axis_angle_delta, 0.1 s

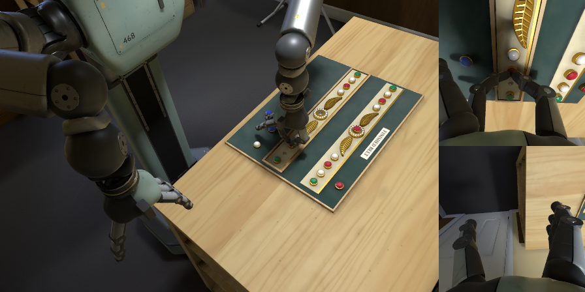R 508 -328 263, 0 0 -100, 0 100 0, 126, tips 0 -75 145, 23 74 147, 0 74 147, -23 74 147. L 494 128 41, 2 0 -100, 100 1 2, 3, tips 0 9 143, 23 -103 129, 0 -11 145, -23 -103 129. Base. Camera 849 -377 822, -51 36 -78, 71 69 -15

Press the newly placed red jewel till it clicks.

right position: 0.2 0.0 0.0; rotation: -0.49 0.87 0.00 0.2
left position: -0.3 0.1 -1.4; rotation: 0.10 0.99 -0.04 0.7; gripper: 1.7; thumb: 0.0 1.3 0.3; index: 0.0 -0.1 -0.1; middle: 0.0 -0.5 0.3
base: 0.0 0.0 0.0
